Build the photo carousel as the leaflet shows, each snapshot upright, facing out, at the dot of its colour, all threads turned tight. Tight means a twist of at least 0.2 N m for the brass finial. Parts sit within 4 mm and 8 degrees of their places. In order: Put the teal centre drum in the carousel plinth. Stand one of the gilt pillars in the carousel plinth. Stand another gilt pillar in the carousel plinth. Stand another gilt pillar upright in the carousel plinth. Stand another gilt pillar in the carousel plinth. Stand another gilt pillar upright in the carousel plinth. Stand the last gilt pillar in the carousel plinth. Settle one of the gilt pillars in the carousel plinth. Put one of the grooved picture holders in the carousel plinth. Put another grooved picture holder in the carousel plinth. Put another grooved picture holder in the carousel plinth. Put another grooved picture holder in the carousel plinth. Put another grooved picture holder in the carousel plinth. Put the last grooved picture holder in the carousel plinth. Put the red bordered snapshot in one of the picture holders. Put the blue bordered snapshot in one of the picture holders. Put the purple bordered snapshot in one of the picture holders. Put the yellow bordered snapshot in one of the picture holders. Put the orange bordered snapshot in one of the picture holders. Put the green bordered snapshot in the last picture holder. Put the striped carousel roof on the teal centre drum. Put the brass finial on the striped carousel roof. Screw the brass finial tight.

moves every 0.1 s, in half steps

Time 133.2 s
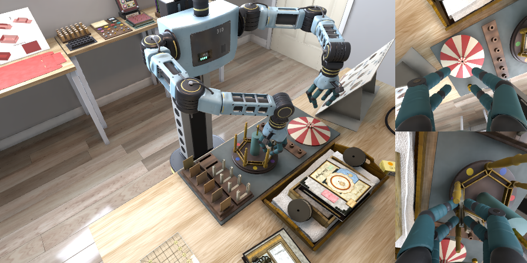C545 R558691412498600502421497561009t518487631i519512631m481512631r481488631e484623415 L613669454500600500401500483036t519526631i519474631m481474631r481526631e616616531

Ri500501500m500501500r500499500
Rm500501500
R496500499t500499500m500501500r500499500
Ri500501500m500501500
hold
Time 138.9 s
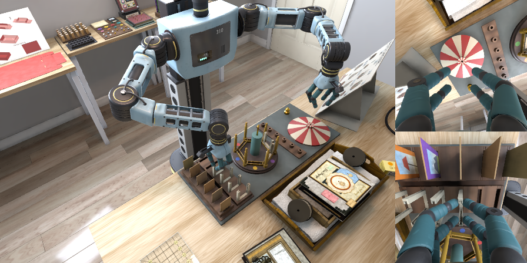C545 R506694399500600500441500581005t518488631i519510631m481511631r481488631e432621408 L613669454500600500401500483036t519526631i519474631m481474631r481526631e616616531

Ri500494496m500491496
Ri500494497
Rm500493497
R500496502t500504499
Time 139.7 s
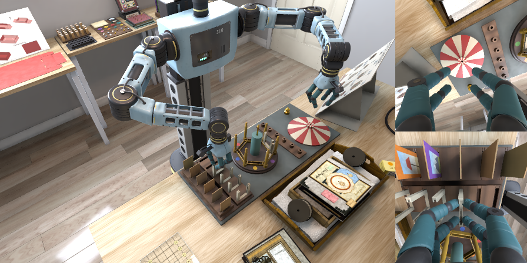C545 R506692399500600500441500581004t518490630i519510631m481509631r481489630e432620408 L613669454500600500401500483036t519526631i519474631m481474631r481526631e616616531

hold
hold
hold
hold
R503480505500502500500
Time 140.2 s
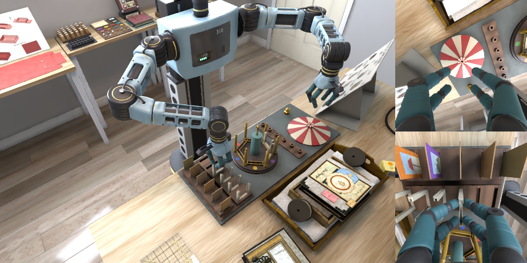C545 R506691399500600500441500581004t518490630i519510631m481509631r481489630e432620408 L613669454500600500401500483036t519526631i519474631m481474631r481526631e616616531

R508462510500506500500
R525442525500520500500m500492497
R543432542500534500500t501502499i500497499m500494498r500505498
R557424558500548500500r500506498
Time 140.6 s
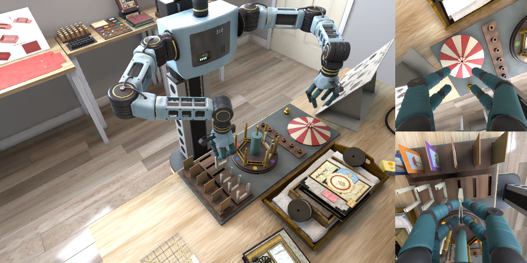C545 R510683402500600500450500586002t518490630i519509630m481509631r481489630e434618407 L613669454500600500401500483036t519526631i519474631m481474631r481526631e616616531

R568416565500554500500i500496498m500493497e565470488
R571414570500558500500t500503499i500495498m500492497r500507498e575466488
R573412570500560500500r500508497e580462494
R574420573502562500500
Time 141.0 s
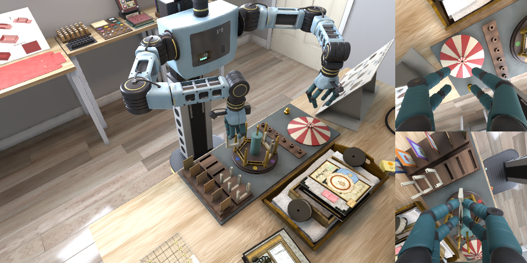C545 R523667415500600499485501599002t518490630i519509630m481509631r481489631e445612405 L613669454500600500401500483036t519526631i519474631m481474631r481526631e616616531

R578426576502562500500
R579432578502548500500
R577440577500530500500
R574460575500514498500
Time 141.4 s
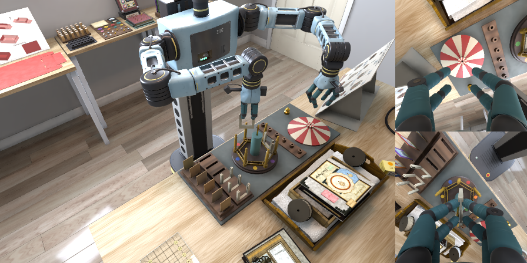C545 R537656428499600500511500599002t518490630i519509630m481509631r481489631e462607407 L613669454500600500401500483036t519526631i519474631m481474631r481526631e616616531

R567486569
R556524556
R543556542
R525588525
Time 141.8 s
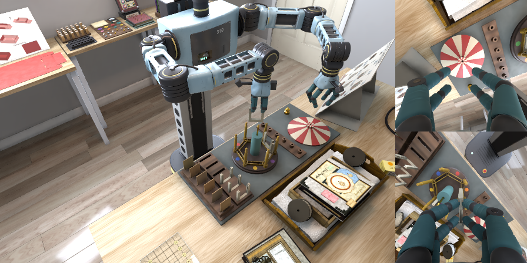C545 R547660437499600500513500599002t518490630i519509630m481509631r481489631e474607410 L613669454500600500401500483036t519526631i519474631m481474631r481526631e616616531

R509608513
R499620504
R494618500
R494598499
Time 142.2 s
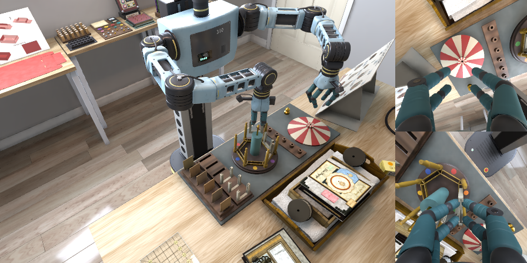C545 R548680438499600500513500599002t518490630i519509630m481509631r481489631e477615411 L613669454500600500401500483036t519526631i519474631m481474631r481526631e616616531

R494574499
R496542499
R496520501
Rt500502499i500496498m500493497r500507497
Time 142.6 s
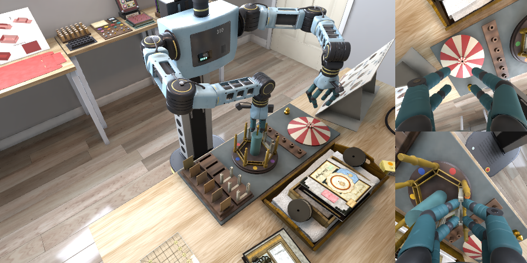C545 R548687438500600500513500599002t518490630i519509630m481509631r481489631e477620411 L613669454500600500401500483036t519526631i519474631m481474631r481526631e616616531

Rt500501500i500498499m500494498r500506498
hold
hold
Rt500502499
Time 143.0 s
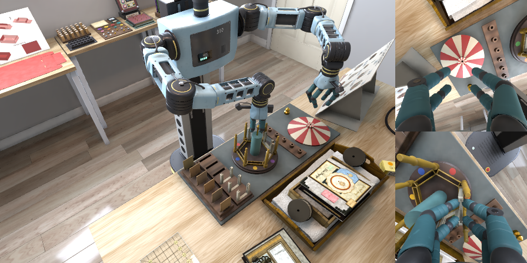C545 R548687438500600500512500599003t518490631i519509630m481509631r481489631e476620411 L613669454500600500401500483036t519526631i519474631m481474631r481526631e616616531

hold
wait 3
R496498499
hold
hold
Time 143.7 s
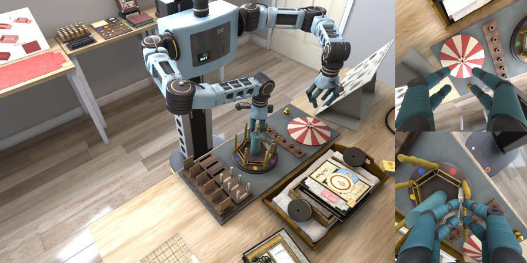C545 R547687438500600500513500599003t518490630i519509630m481510631r481489631e476620411 L613669454500600500401500483036t519526631i519474631m481474631r481526631e616616531

hold
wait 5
R500500502
R500502502
R500504502
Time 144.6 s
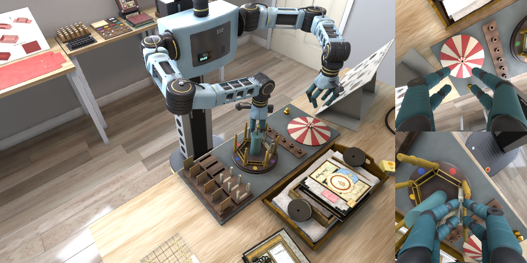C545 R548687438500600500512500599003t518490630i519509630m481510631r481489631e476620411 L613669454500600500401500483036t519526631i519474631m481474631r481526631e616616531

hold
R498504501498500500500
R497504503
R497508503496500501500
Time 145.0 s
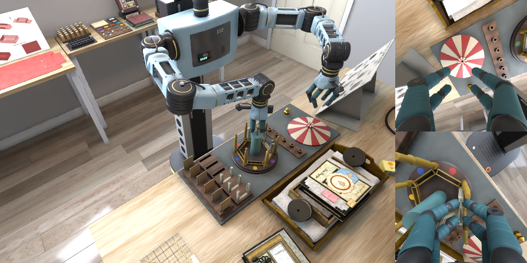C545 R548688438500600499513501599003t518490630i519509630m481510631r481489631e477621411 L613669454500600500401500483036t519526631i519474631m481474631r481526631e616616531

R499512504
R499514504496500501500
R499512504
R498508501
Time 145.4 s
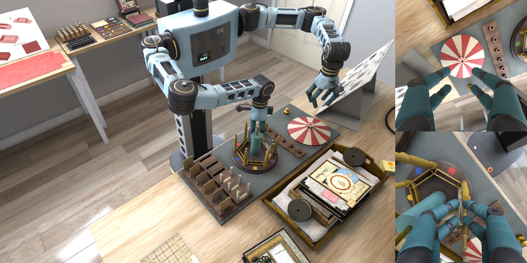C545 R548690438499600497512503599003t518490630i519509630m481510631r481489631e478621412 L613669454500600500401500483036t519526631i519474631m481474631r481526631e616616531

hold
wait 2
Rt500501500i500499500m500497499r500503499
Rt501500500i500501500m500501500r500500501
Rt500498500i500502500m500502500r500498500
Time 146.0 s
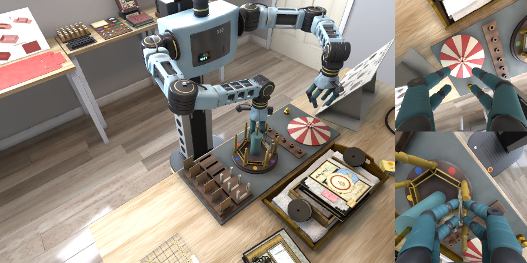C545 R548691438499600497513503599004t518490630i519510630m481510631r481488631e478621412 L613669454500600500401500483036t519526631i519474631m481474631r481526631e616616531

Rt500498500i500502500m500502500r500498500
hold
hold
Rt500499500i500501500m500502500
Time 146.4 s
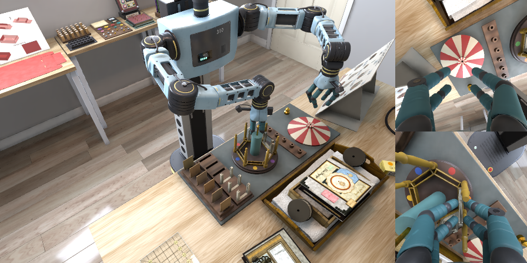C545 R548691438499600497513503599007t518488630i519512630m481512631r481487631e478621412 L613669454500600500401500483036t519526631i519474631m481474631r481526631e616616531

Ri500502501
Rt500498501m500502500
hold
Ri500501500
hold
R498496501
R498476501
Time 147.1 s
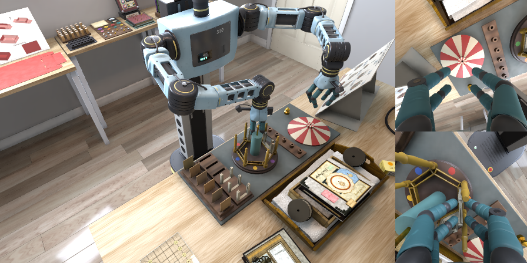C545 R548691438499600497513503599011t518486631i519514631m481514631r481486631e478621412 L613669454500600500401500483036t519526631i519474631m481474631r481526631e616616531

R498450501
R496416499
R494392499500498500500
R481386487500492500500e478442488 Le500500494
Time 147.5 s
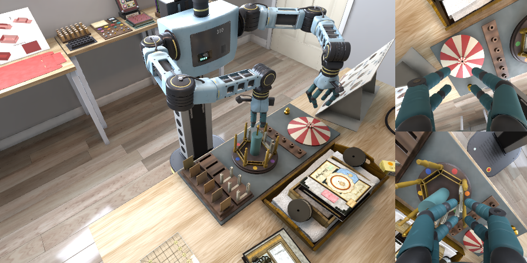C545 R547677438500600497512503599011t518486631i519514631m481514631r481486631e477616411 L613669454500600500401500483036t519526631i519474631m481474631r481526631e616616531

R461396474500484500500
R438424451501474502500
R422456433501466502500
R413496420503460503500
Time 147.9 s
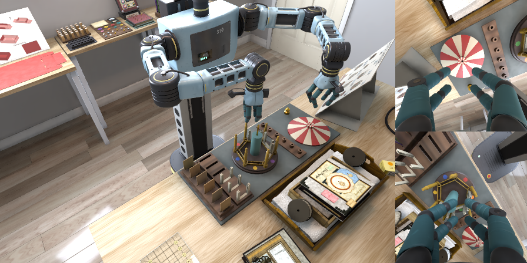C545 R538665430500600498497502600011t518486631i519514631m481514631r481486631e467609408 L613669454500600500401500483036t519526631i519474631m481474631r481526631e616616531

R413528412501456502500
R417552405501454502500
R422562400501454502500
R427566397502456500500
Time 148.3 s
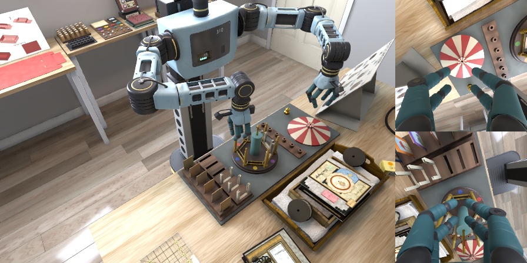C545 R524673413500600499470501595011t518486631i519514631m481514631r481486631e450613405 L613669454500600500401500483036t519526631i519474631m481474631r481526631e616616531

R434566394500456500500
R441564392500456500500
R450562396500460500500
R463552416500468500500
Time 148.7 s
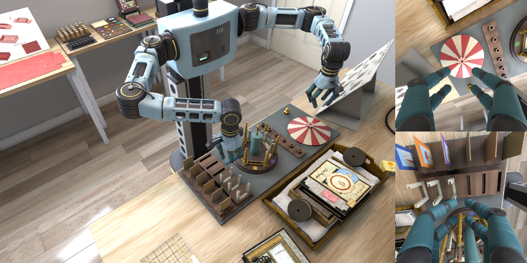C545 R515684395500600501448499585011t518486631i519514631m481514631r481486631e440617406 L613669454500600500401500483036t519526631i519474631m481474631r481526631e616616531

R476542440498478500500
R488526468
hold
hold
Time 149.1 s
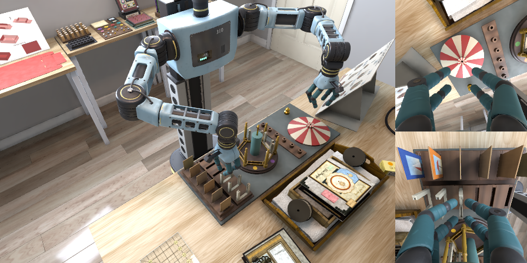C545 R513688389500600500442500581011t518486631i519514631m481514631r481486631e439619406 L613669454500600500401500483036t519526631i519474631m481474631r481526631e616616531

R500500502
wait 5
R500498502
hold
R501498502
hold
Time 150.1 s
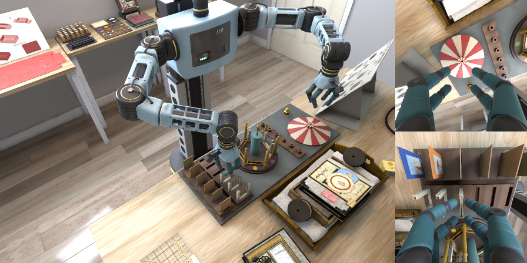C545 R513689390500600500442500581011t518486631i519514631m481514631r481486631e439619406 L613669454500600500401500483036t519526631i519474631m481474631r481526631e616616531

hold
hold
R497510503500498500500t500497500i500503500m500503500r500496500
R497522503
R497530503i500503500r500497500
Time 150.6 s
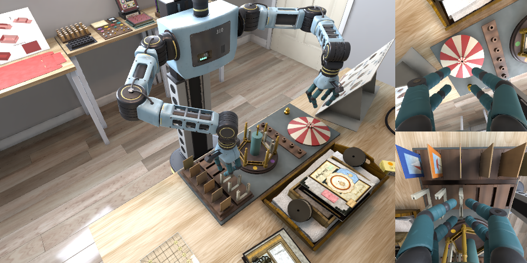C545 R513690390500600500441500581015t518484631i519515631m481516631r481484631e439619406 L613669454500600500401500483036t519526631i519474631m481474631r481526631e616616531

R500530502
hold
R500508502
hold
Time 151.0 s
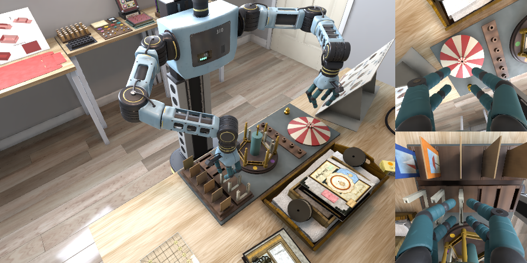C545 R513694390500600500441500581017t518483631i519517631m481517631r481483631e440621406 L613669454500600500401500483036t519526631i519474631m481474631r481526631e616616531

hold
Rt500506500i500495500m500494500r500505500
hold
Rt500506500i500495500m500494500r500505500
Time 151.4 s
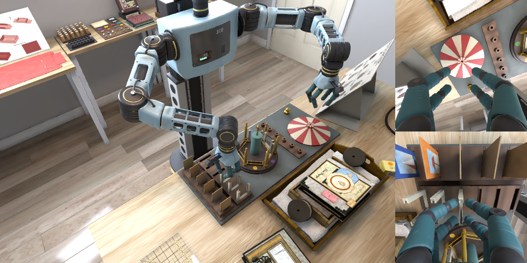C545 R513694390500600500441500581009t518488631i519513631m481513631r481487631e440621406 L613669454500600500401500483036t519526631i519474631m481474631r481526631e616616531

Rt500506500i500495500m500494500r500505500
Rt500506500i500495500m500494500r500505500
Rt500501500i500495500m500499500r500505500
Rt500504498i500496498m500494497r500504498
Rt500507497i500491496m500489495r500508496
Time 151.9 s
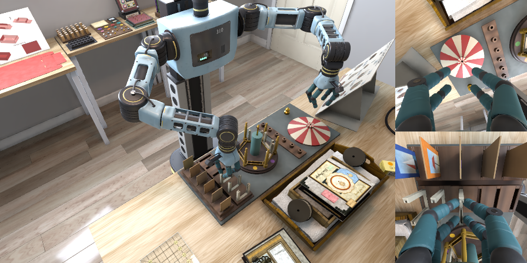C545 R513694390500600500441500581004t518491632i519511632m481511632r481489632e440621406 L613669454500600500401500483036t519526631i519474631m481474631r481526631e616616531

Rt500507497
Rm500490496
hold
R498494501
R498488501
R498482501
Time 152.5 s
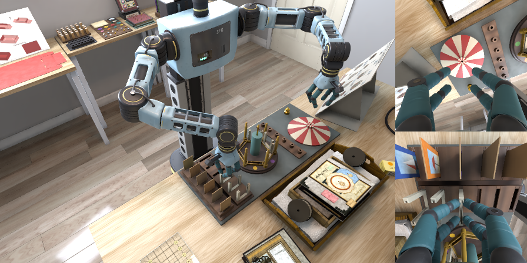C545 R513693390500600500441500581003t518491632i519510631m481510632r481490631e440621406 L613669454500600500401500483036t519526631i519474631m481474631r481526631e616616531

R500482502
R500486502
hold
hold
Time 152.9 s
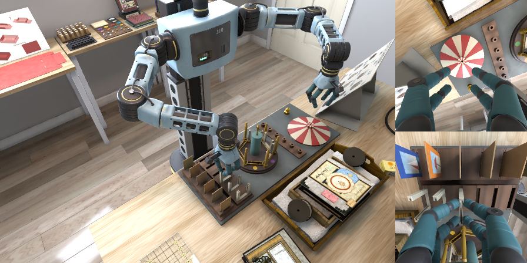C545 R513691390500600500441500581003t518491631i519510631m481510632r481490631e439620406 L613669454500600500401500483036t519526631i519474631m481474631r481526631e616616531

hold
R501480504
R505460514500498500500e505478497
R516436535500494500500
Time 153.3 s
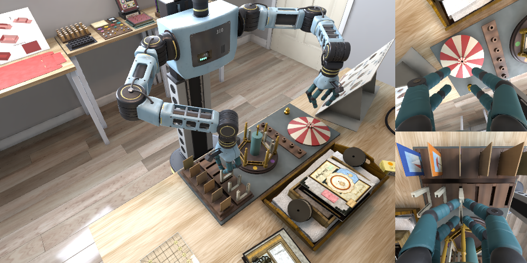C545 R513687391500600500441500580003t518491631i519510631m481510632r481490631e439619406 L613669454500600500401500483036t519526631i519474631m481474631r481526631e616616531

R524424558500490500500
R534414577500486500500
R538408586502482500500
R541406591502482500500
